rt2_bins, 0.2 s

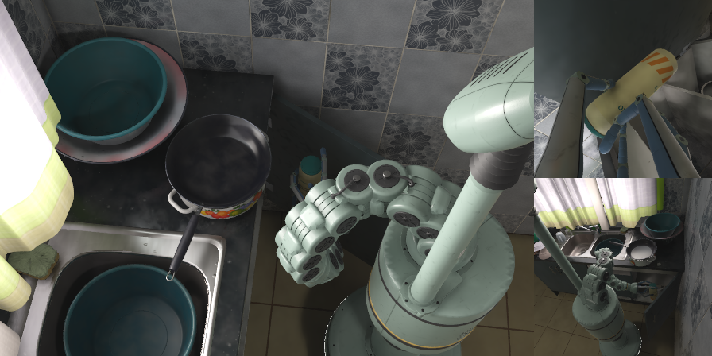R 445 3 749, 77 -52 -37, 56 83 0, 72, tips 0 -33 193, -37 12 116, 27 37 194, -28 39 194, -99 -32 190. Camera -198 647 2446, 38 -28 -88, -62 -78 -2

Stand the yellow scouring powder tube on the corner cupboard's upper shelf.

0 128 128 115 128 128 128 175 128 128 128 128 128 128 128 128 128 128 128 128 128 128 128
